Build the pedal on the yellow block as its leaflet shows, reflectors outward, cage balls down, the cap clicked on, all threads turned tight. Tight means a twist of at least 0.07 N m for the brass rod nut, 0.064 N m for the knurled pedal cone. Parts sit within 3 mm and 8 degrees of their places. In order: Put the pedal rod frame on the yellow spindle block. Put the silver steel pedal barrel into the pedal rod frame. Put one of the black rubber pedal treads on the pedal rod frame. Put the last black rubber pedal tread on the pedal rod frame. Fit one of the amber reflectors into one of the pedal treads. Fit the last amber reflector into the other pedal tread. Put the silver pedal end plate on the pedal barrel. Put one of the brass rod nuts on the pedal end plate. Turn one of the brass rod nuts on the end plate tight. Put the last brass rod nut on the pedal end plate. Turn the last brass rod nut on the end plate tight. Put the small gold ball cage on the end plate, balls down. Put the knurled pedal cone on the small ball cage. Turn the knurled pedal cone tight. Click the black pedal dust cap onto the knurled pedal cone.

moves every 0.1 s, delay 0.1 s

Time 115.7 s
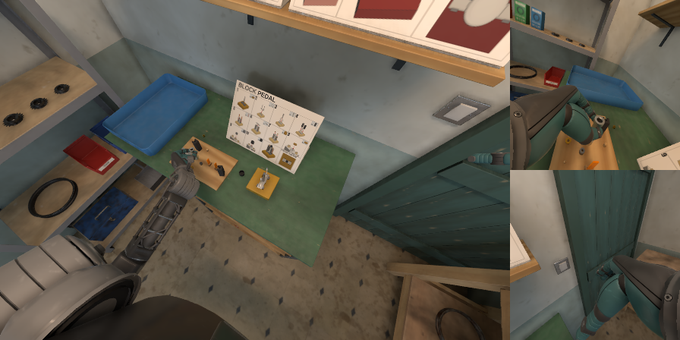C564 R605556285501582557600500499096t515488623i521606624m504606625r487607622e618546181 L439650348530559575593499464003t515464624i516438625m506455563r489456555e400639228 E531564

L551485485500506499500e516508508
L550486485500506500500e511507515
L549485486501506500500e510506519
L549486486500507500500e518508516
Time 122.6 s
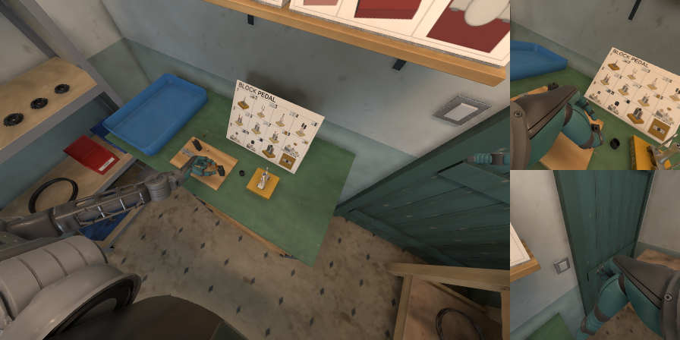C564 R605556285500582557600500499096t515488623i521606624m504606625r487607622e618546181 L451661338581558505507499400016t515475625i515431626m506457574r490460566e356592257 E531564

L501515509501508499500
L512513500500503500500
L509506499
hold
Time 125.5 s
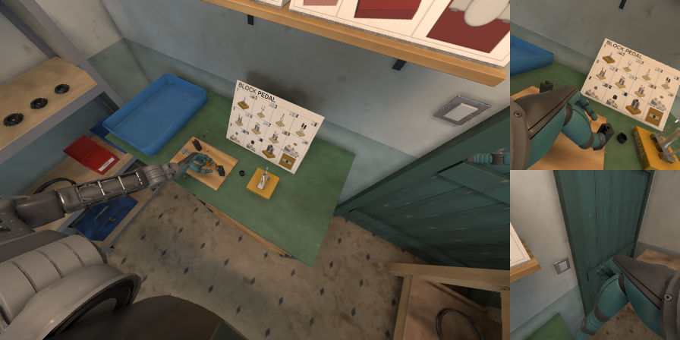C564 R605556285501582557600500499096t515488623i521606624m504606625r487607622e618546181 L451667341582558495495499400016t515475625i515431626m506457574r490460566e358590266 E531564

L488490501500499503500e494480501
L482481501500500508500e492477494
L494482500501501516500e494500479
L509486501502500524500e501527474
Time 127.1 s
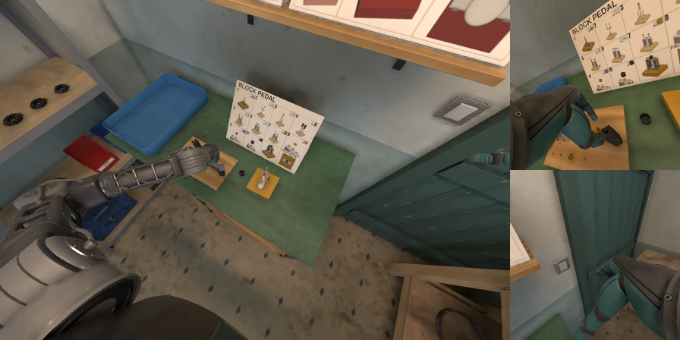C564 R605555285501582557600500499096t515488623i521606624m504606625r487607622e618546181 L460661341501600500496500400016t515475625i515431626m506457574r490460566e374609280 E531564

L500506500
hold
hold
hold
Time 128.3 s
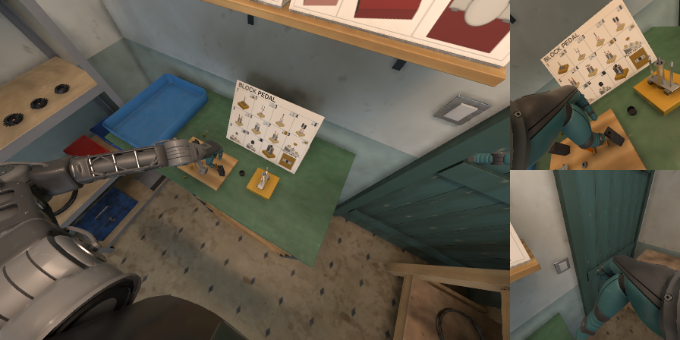C564 R605556285500582557600500499096t515488623i521606624m504606625r487607622e618546181 L460655341500600500439500421016t515475625i515431626m506457574r490460566e365582286 E531564

L499501500500530499500
L499500501500528499500
L500500501500527500500
L500500501500527500500
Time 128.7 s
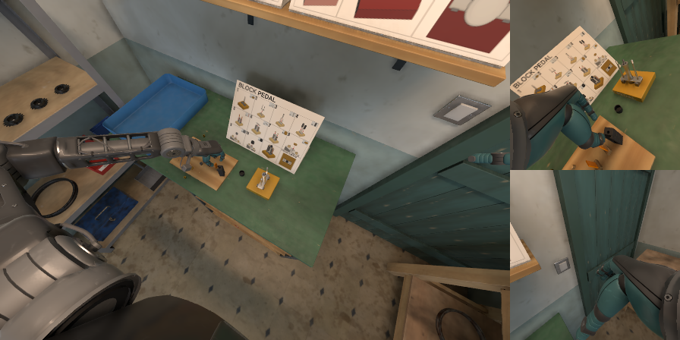C564 R605556285500582557600500499096t515488623i521606624m504606625r487607622e618546181 L460655341500600500411500454016t515475625i515431626m506457574r490460566e365574289 E531564

L500500500500528500500
L500500500500530499500
L501500500500531499500
L501500499500532500500
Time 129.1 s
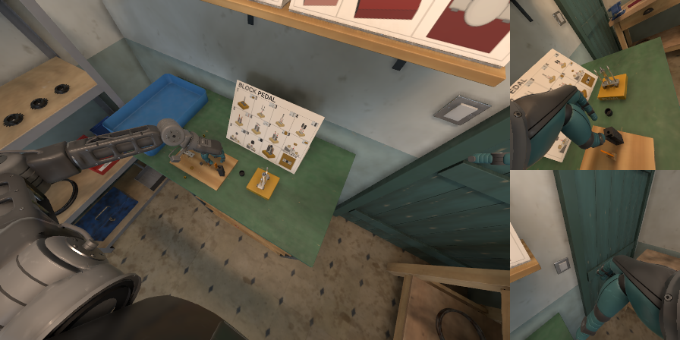C564 R605556285501582557600500499096t515488623i521606624m504606625r487607622e618546181 L460655341501600500400501496016t515475625i515431626m506457574r490460566e368586288 E531564

L501500499500532500500
L500500500500532500500
L500501500500532500500
L500500501500532500500
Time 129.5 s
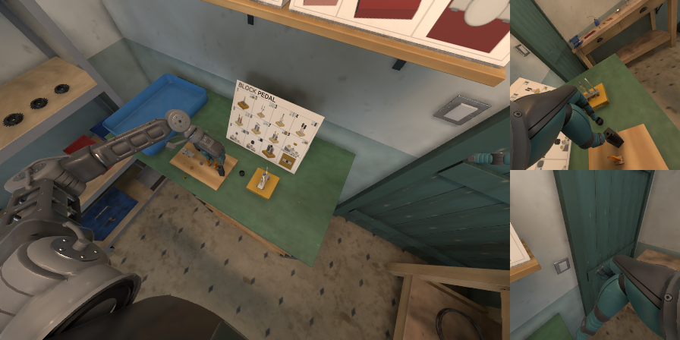C564 R605556285501582557600500499096t515488623i521606624m504606625r487607622e618546181 L460655340501600500410501543016t515475625i515431626m506457574r490460566e377599292 E531564

L500500500500531501500
L500500500500531501500
L500501500500531500500
L500500501500531500500
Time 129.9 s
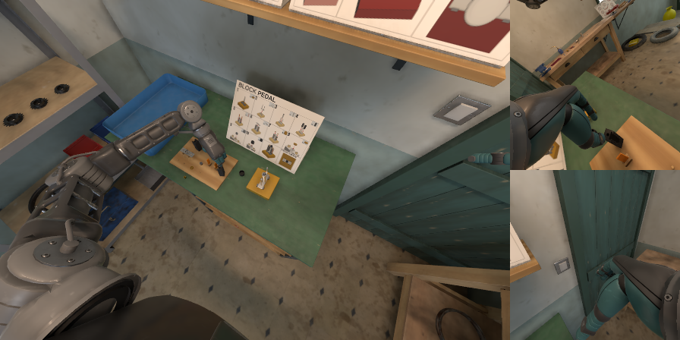C564 R605556285501582557600500499096t515488623i521606624m504606625r487607622e618546181 L460655340501600499439502580016t515475625i515431626m506457574r490460566e387604298 E531564

L500500500501531501500
L500500500501531501500e519493517
L500504500500531500500e515485519
L499509501500529500500e514486516
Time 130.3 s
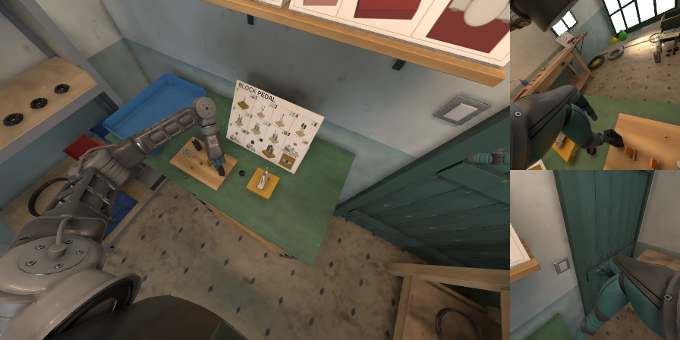C564 R605556285501582557600500499096t515488623i521606624m504606625r487607622e618546181 L460656340501600499483501598016t515475625i515431626m506457574r490460566e396602306 E531564

L499517500500522500500e513494511
L500523499500512500500e510501505
L500521499
L500511499
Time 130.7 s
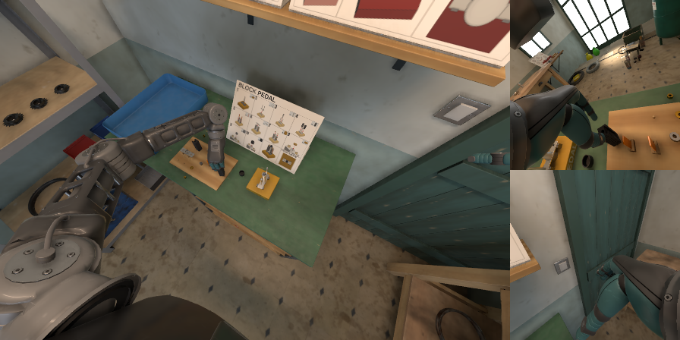C564 R605556285501582557600500499096t515488623i521606624m504606625r487607622e618546181 L460664340501600499504501600016t515475625i515431626m506457574r490460566e400602308 E531564

L500503500
hold
hold
hold
L501506501t500504500i500496500
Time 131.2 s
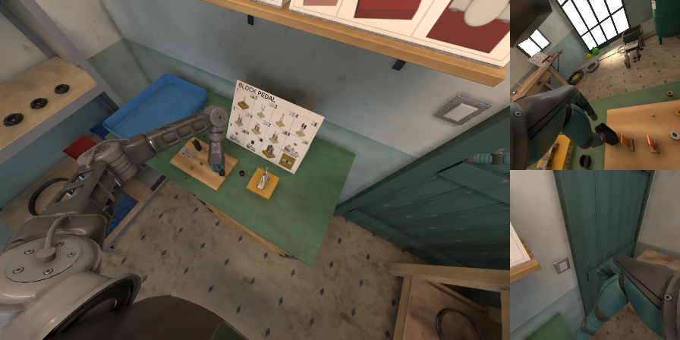C564 R605556285501582557600500499096t515488623i521606624m504606625r487607622e618546181 L460665340501600499504501600016t515475625i515431626m506457574r490460566e400602308 E531564

L502512501501500501500
L502514500
L501513500
L500508500
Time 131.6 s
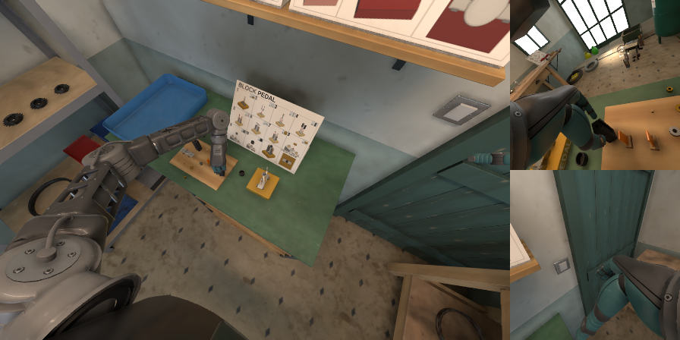C564 R605556285501582557600500499096t515488623i521606624m504606625r487607622e618546181 L461670340500600500504500600022t515479625i515428626m506457574r490460566e402604308 E531564

hold
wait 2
Lt500493500i500507500
hold
Lt500493500i500507500
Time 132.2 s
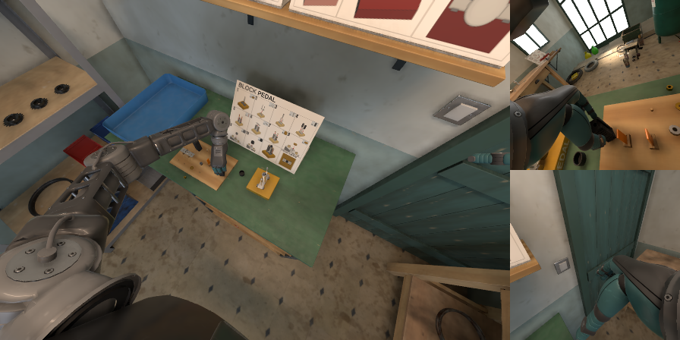C564 R605556285501582557600500499096t515488623i521606624m504606625r487607622e618546181 L461671340500600500504500600020t515478625i515429626m506457574r490460566e402604308 E531564

Lt500494500i500507500
Lt500495500i500507500
Lt500497499i500505499
Lt501492497i502509496m500500498r500500498
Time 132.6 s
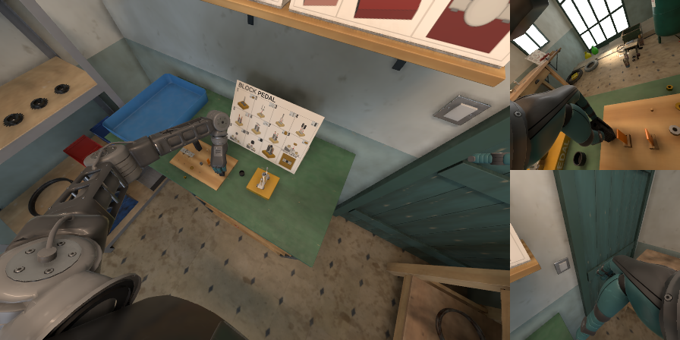C564 R605556285501582557600500499096t515488623i521606624m504606625r487607622e618546181 L461671340500600500504500600010t515471625i515436627m506457574r490460566e402604308 E531564

Lt501486496i502514495m500500497r500500497
Lt501484495i502514495m500500497r500500497
Lm500500497r500500497
Lm500500497r500500497
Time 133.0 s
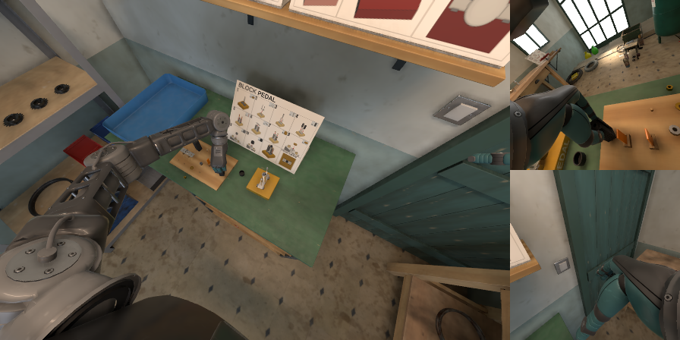C564 R605556285501582557600500499096t515488623i521606624m504606625r487607622e618546181 L461671340500600500504500600009t515471624i515438625m506456571r490460563e402604308 E531564

Li502514496m500500497r500500497
hold
L501492500500499500500m500500497r500499497
L503477499500498500500
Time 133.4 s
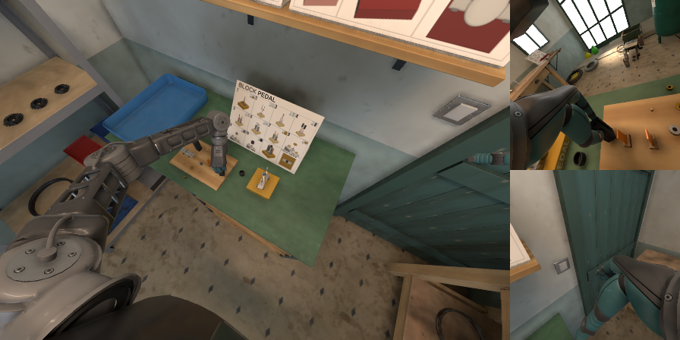C564 R605556285501582557600500499096t515488623i521606624m504606625r487607622e618546181 L461671340500600500504500600009t515470624i515437626m506456568r490460560e402604308 E531564

L512465496500492500500t502486496m500500497r500499497
L526461490500482500500
L538464485500474500500m500499497r500499499
L542468482499470500500
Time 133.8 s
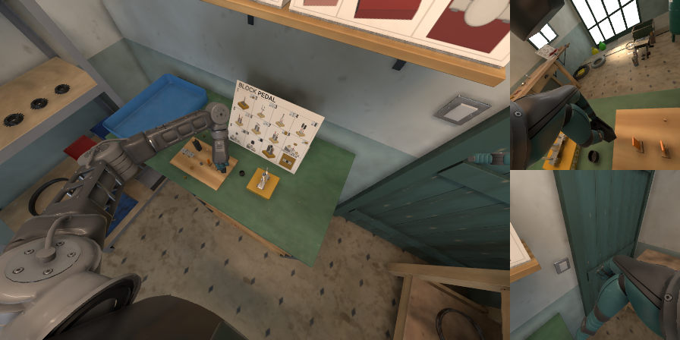C564 R605556285500582557600500499096t515488623i521606624m504606625r487607622e618546181 L469656337500600500485499599009t515470624i515437626m506456565r490458557e400602308 E531564

L544470482499469500500
L544470482500469500500e500499501
L544470482500469499500e501498502
L544471483500469499500e504499502
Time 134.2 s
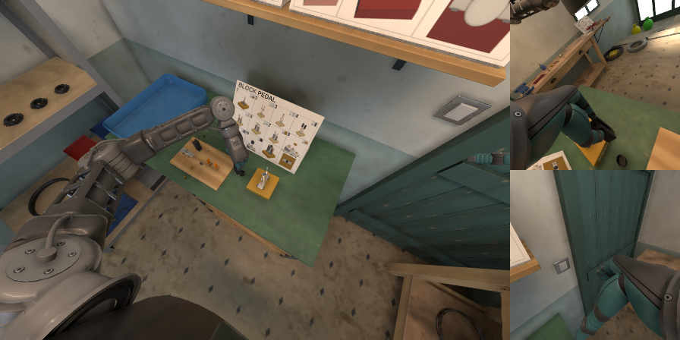C564 R605556285501582557600500499096t515488623i521606624m504606625r487607622e618546181 L485644331499600500447499585009t515470624i515437626m506455563r490458556e401602308 E531564

L543475483500471499500
L540483484500473499500
L529498488500479499500
L515514494500489499500
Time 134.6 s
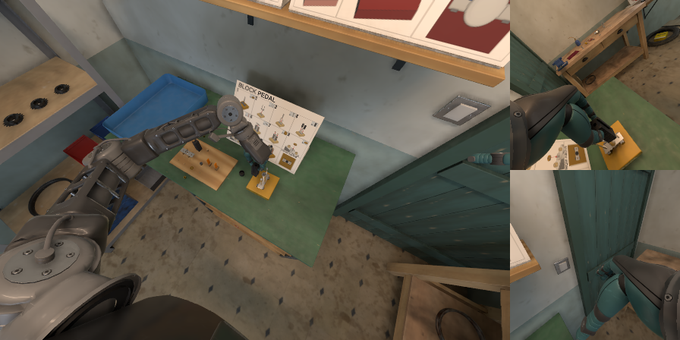C564 R605556285501582557600500499096t515488623i521606624m504606625r487607622e618546181 L505633323499600500414499551009t515470624i515437626m506455563r490458556e404603309 E531564

L505518498
L501510500
L500502500500500500500
hold
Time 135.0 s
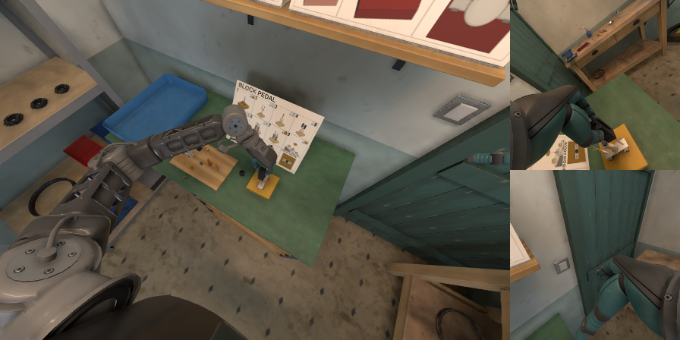C564 R605556285501582557600500499096t515488623i521606624m504606625r487607622e618546181 L508639322500600500411500546009t515470624i515437626m506455563r490458556e404605308 E531564

hold
hold
L499501500500500499500
L499504501500500498500
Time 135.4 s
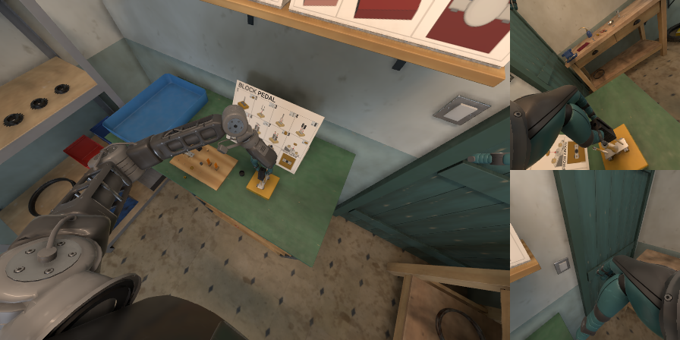C564 R605556285501582557600500499096t515488623i521606624m504606625r487607622e618546181 L508639322500600500411500546009t515470624i515437626m506455563r490458556e404605308 E531564

L499505501501501498500
L500505500501501498500
L500505500
L499505500
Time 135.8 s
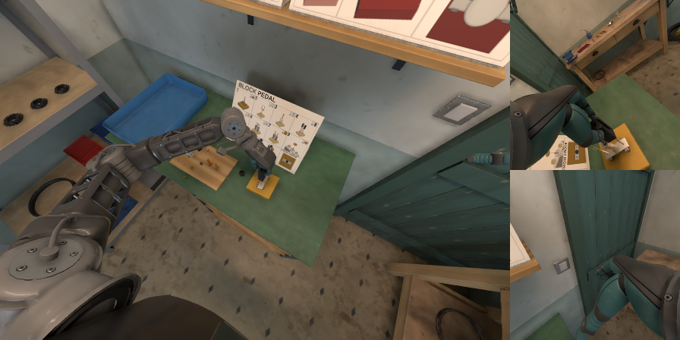C564 R605556285500582557600500499096t515488623i521606624m504606625r487607622e618546181 L508641322503600500411502547009t515470624i515437626m506455563r490458556e403606307 E531564

L500505500
L500504500
hold
Lt500486496i502515495r500499499
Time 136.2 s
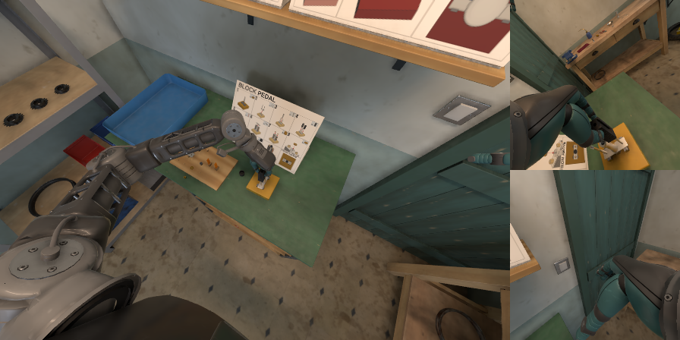C564 R605556285501582557600500499096t515488623i521606624m504606625r487607622e618546181 L507643322503600500411502546009t515470624i515437626m506455563r490458556e403606307 E531564

hold
hold
L500510500
L500520500
